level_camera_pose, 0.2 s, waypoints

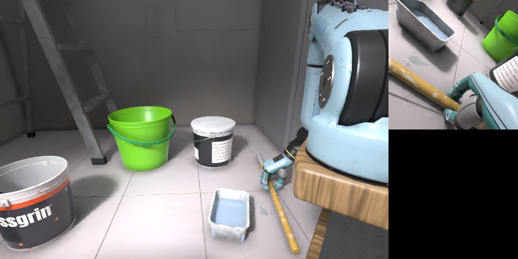R 293 501 718, -2 100 0, -99 -2 11, 17, tips 15 31 124, 23 63 125, 7 63 125, -10 40 62, -21 40 55. Camera 517, -1 34 94, 100 2 0
R573625429498600500401498511017t500500500i500500500m500500500r500500500l500500500

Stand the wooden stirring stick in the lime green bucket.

R573625429498600500401498511002t501514496i499491497m499492498r500500498l500500498
